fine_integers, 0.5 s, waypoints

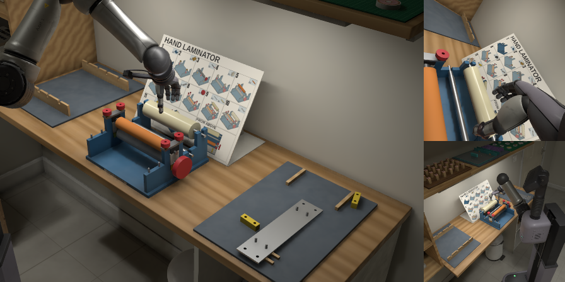R 234 -536 1047, 0 0 -100, 95 -32 -1, 66, tips 13 0 105, 18 78 105, 3 79 105, -10 79 102. Base. Camera -1115 -549 1779, 84 -8 -54, -8 -100 2
23360,-53593,104729,-25504,-18236,6,6620,1258,-21,10463,1760,7840,10537,314,7877,10547,-1037,7910,10234,0,0,0

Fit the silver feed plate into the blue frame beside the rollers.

23286,-53609,104720,-25511,-18240,-16,6662,1268,29,10463,1754,7883,10532,320,7911,10545,-1034,7929,10233,-8150,-6693,448
